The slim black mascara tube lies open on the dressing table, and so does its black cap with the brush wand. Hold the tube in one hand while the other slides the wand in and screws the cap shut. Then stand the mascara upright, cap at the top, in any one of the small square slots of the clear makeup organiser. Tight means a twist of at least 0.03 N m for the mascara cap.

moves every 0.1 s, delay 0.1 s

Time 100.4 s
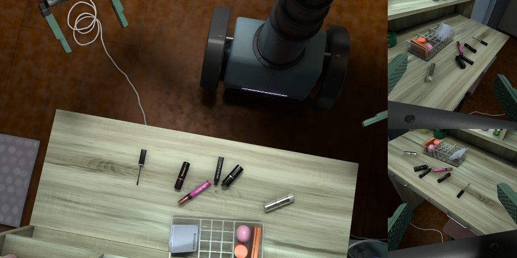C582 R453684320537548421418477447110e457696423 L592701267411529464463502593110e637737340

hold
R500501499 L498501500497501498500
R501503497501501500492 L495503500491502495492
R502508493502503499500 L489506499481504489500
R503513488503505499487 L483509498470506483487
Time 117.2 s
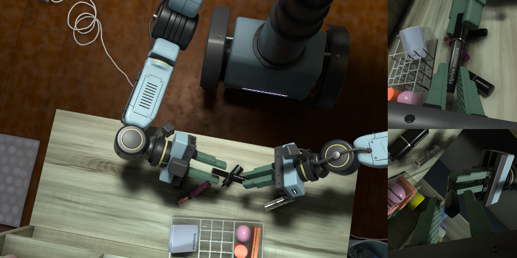C582 R516728257593522471536464586030e488723344 L529731252416550478511556582013e637665283

R500500500447487516500
R500500500448488516500
R500500500448488516500
R500500500448488516500
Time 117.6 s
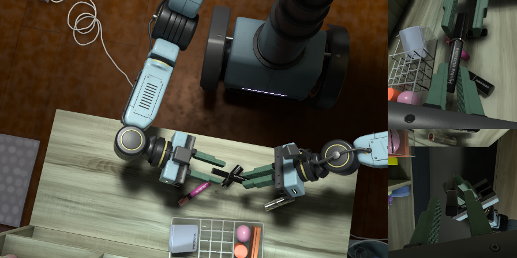C582 R516728257593522471518543589030e488723343 L529731252416550478511556582013e637665283

R500500499447488516500
R500500500449488516500
R500500500456490514500
R500500500466493511500
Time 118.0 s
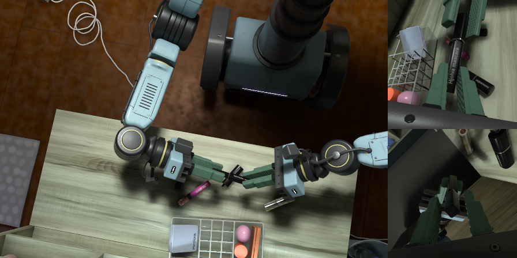C582 R516728257593522471489593535030e488723343 L529731252416550478511556582013e637665283

R500500500481496506500
hold
hold
R500500500500500500500
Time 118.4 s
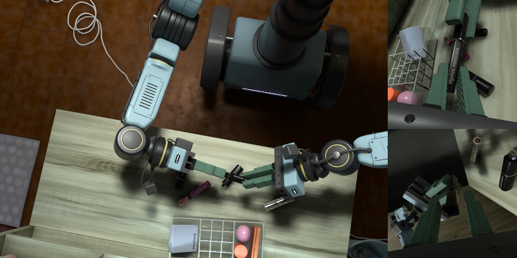C582 R516728257593522471480597511030e488723343 L529731252416550478511556582013e637665283

hold
R500500500500500500497
R500500500500500500496
hold
R500500500500500500497
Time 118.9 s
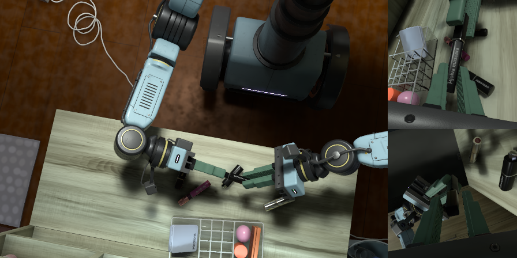C582 R516728257593522471480597511026e488723343 L529731252416550478511556582013e637665283

hold
R500500500500500500497
hold
R500500500500500500497
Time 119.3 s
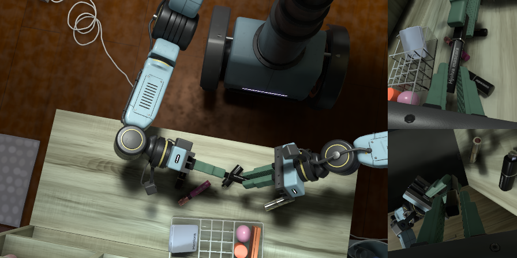C582 R516728257593522471480597511020e488723343 L529731252416550478511556582013e637665283

hold
R500500500500500500497
hold
R500500500500500500497
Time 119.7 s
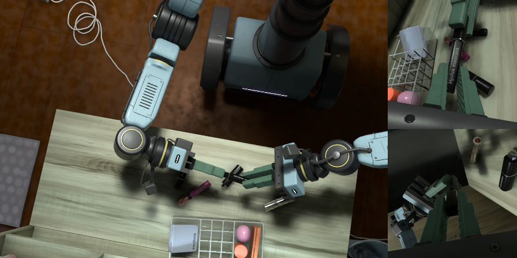C582 R516728257593522471480597511013e488723343 L529731252416550478511556582013e637665283

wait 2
R500500500502500499500
R500500500513503496500
R500500500525506492500
R500500500537509488500
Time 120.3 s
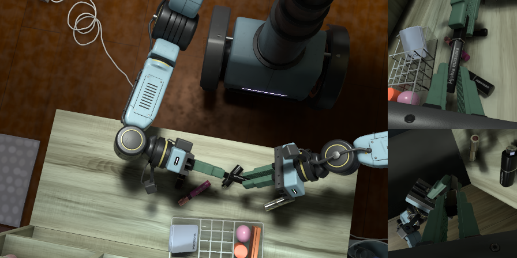C582 R516728257593522471487594530013e488723343 L529731252416550478511556582013e637665283

R500500500546511486500
R500500500549511485500
R500500500550511484500
R500500500551512484500
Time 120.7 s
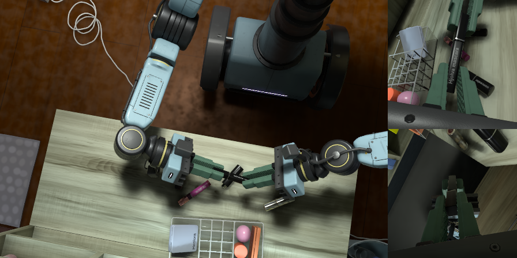C582 R516728257593522471514553584013e488723343 L529731252416550478511556582013e636665283

R500500500551512484500
R500500500550511484500 L500500500500500501500
R500500500550511484500
R500500500550511485500
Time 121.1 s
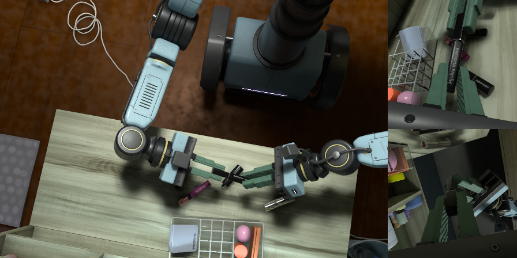C582 R516728257593522471534478592013e488723343 L529731252416550478511556582013e637666283

R500500501550512484500
R500500501550512484500
R500500500551511484500
R500500500550511484500
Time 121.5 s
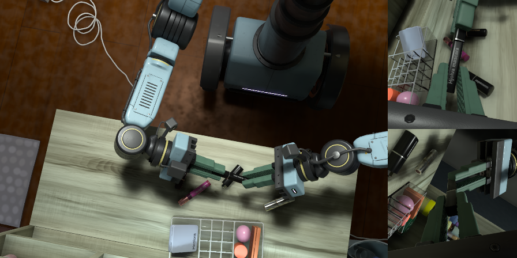C582 R516728257593522471534417544013e488723344 L529731252416550478511556582013e637666283

R500500501550511484500
R500500501551511484500
R500499500551511484500
R500500500550512484500
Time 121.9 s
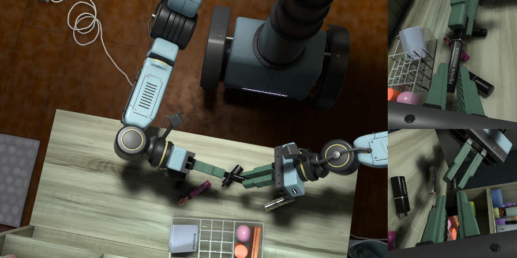C582 R516728257593522471517404479013e487723344 L529731252416550478511556582013e637666283

R500500501550512484500
R500500501550511484500
R500499500550511484500
R500499500551511484500
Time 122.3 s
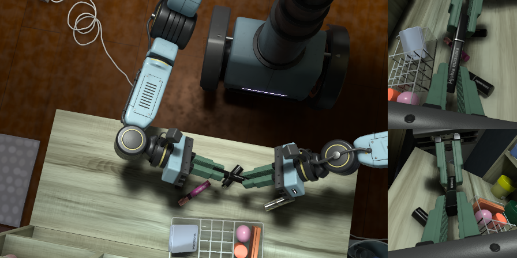C582 R516728257593522471485451414013e487723344 L529731252416550478511556582013e637666283

R499499501551512484500
R499500501550512484500
R500500500550512484500
R500500500550511484500
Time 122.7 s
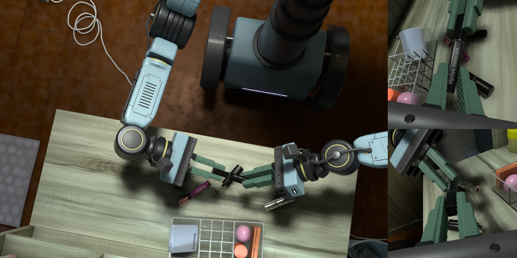C582 R516728257593522471465527410013e487723344 L529731252416549478511556582013e637666283

R499500500549511484500e502500498
R499500500545510486500
R499500500540509488500
R499499501531507490500
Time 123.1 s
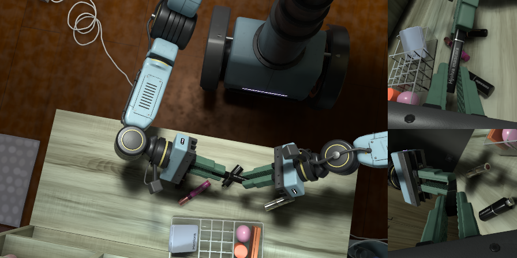C582 R516728257593522471465577447013e487723344 L529731252416550478511556582013e637666283

R499499501523505493500
R500500501513503496500
R500500500504501498496
R500500500501500499508
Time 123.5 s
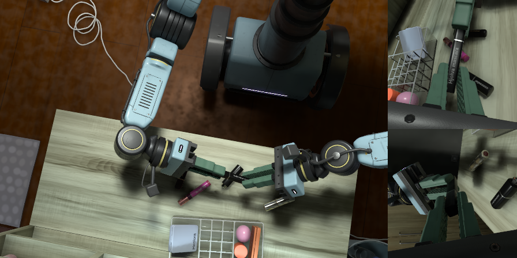C582 R516728257593522471470591473014e487723344 L529731252416550478511555583013e637666283

hold
hold
hold
hold
R499500501500500500512
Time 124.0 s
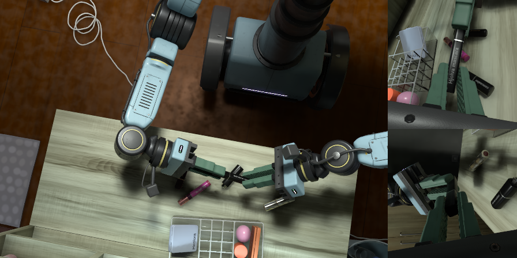C582 R516728257593522471470592473014e487723344 L529731252416550478511556582013e637666283

hold
R500500500
hold
R500500500496500500500
R500500500489501502500
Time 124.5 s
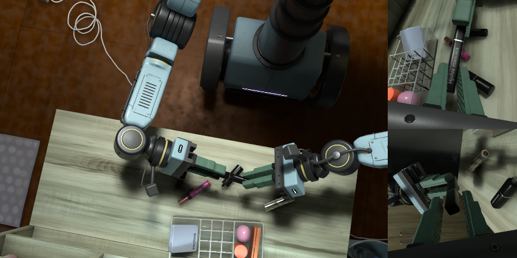C582 R516728257593522471470591473026e487723344 L529731251416549477511556582013e637666283

R500500499485504502500
R501500499485508499500
R501499499486512495496
R500499499489514493500
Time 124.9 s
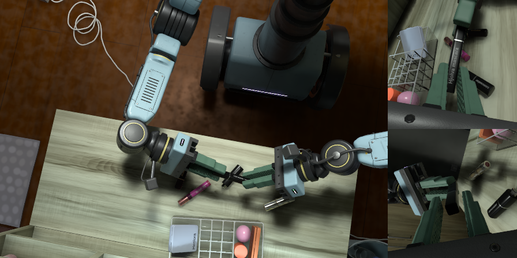C582 R516728257590515459467584457026e491728351 L529731252416549478511556582013e637666283

R499499499491515492500
R499499498493516491500
R500500499494515491500
R500500499495513493500
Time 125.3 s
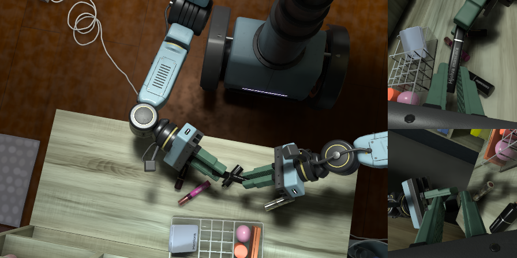C582 R516728256579499439466582454022e501735360 L529731252416549478511556582013e637666283

R500500499496509495500
hold
hold
hold
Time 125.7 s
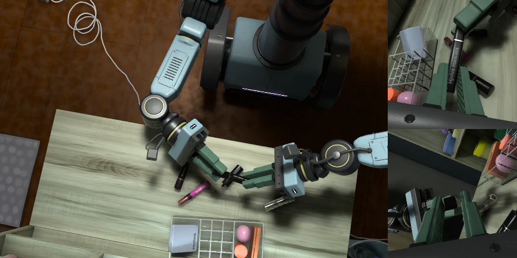C582 R516728256572491431466582454022e506736362 L529731252416549478511556582013e637666283

R500500500500500500496
hold
R500500500500500500496
hold
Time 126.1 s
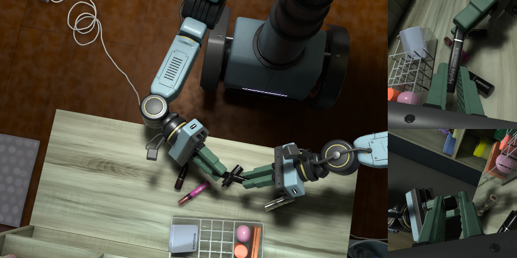C582 R516728256572491431466582454014e506737362 L529731252416549478511556582013e637666283

R500500500500500500496
hold
hold
R500500500500500500496
hold
hold
R500500500500500500506 L500500500500500500527
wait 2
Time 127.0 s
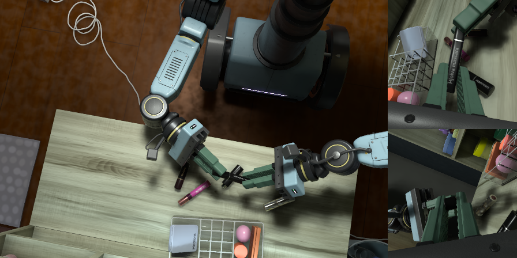C582 R516728256572491431466582454013e506737362 L529731252416550477511556582025e637666283

hold
hold
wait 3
L503498501500500500503
L509495502
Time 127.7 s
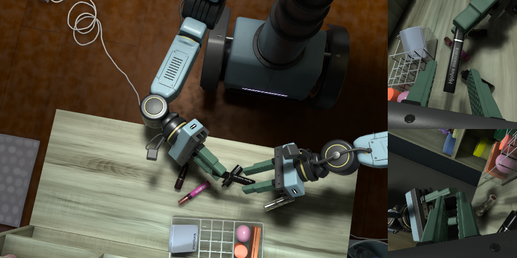C582 R516728256572491431466582454013e506737362 L529731252416550478511556582043e637666283

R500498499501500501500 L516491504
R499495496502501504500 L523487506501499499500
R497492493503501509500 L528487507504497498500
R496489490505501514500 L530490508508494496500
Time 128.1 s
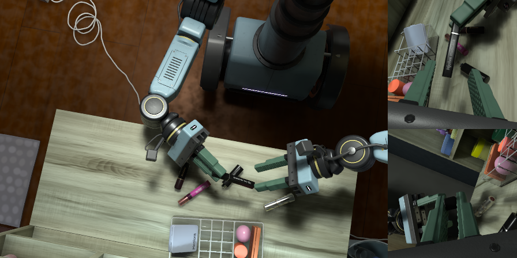C582 R516726254572498430460581456013e503736361 L538726254417551477510554584043e645658283

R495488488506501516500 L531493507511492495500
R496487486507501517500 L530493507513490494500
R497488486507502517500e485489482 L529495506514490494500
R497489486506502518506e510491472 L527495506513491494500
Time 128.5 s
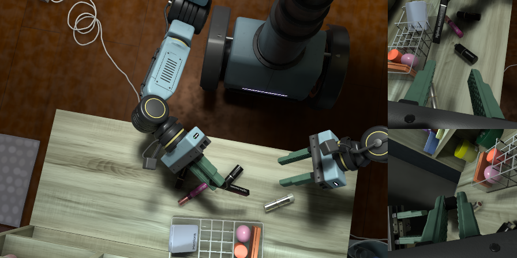C582 R514721249568522430440572465014e495732355 L551723257425561476501538593043e650643285

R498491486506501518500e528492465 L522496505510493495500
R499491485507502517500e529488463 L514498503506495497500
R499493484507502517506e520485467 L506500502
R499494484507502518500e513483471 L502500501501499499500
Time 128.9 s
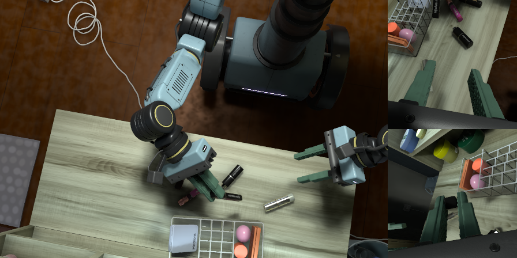C582 R513717242558545432423557472014e505727341 L558722258429567477496528596043e651635288

R500495484507502518500e508483474
R501496484507502518506e506483476
R501498484507501518506e504482478
R501499484507501517500e505482479
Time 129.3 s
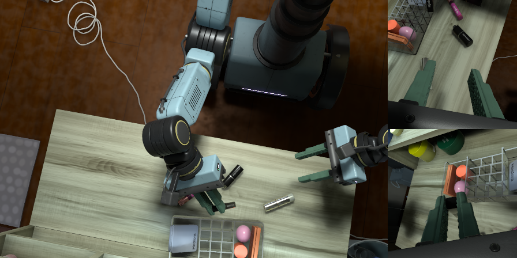C582 R513715235541565437410537479013e508719330 L558722259430568477495528596043e650635288

R501500484506502517500e512481479
R502501483506502518500e518481480
R503502483506501517500e519480481
R503504484507501517500e517481483
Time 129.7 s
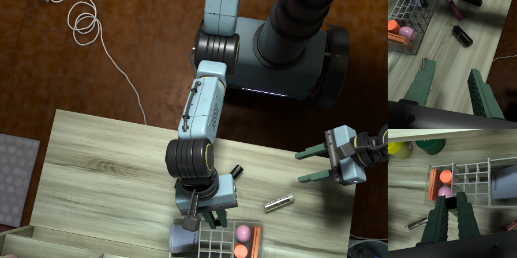C582 R514716228522579443403515484013e514711321 L558722259430568477495528596043e650635288

R501504487505502514500e512484487
R501502491503501510500
R500501495502501506500
R500501498
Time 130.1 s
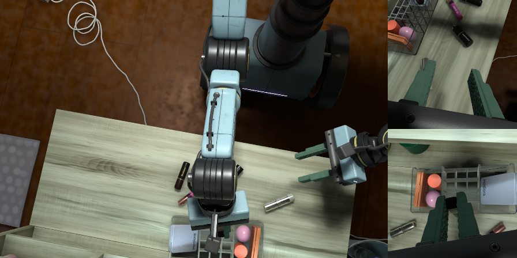C582 R514717224507585448401500486013e517706317 L558722259430568477496528596043e650635288

R500500499500500500500
hold
hold
hold
R500501501497500499500
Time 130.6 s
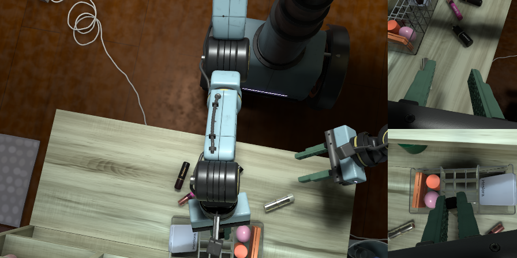C582 R514717223507585448401500486013e517705317 L558722259430568477496528596043e650635288

R500503502494500499500
R500505503490500499500
R500504503488500498500
R500504503489500498500
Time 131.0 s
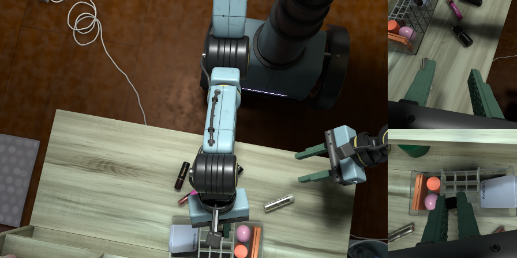C582 R514718224509579439401500486013e519713323 L558722259430568477496528596043e650635288

R499503502492500499500
hold
R500500500
hold
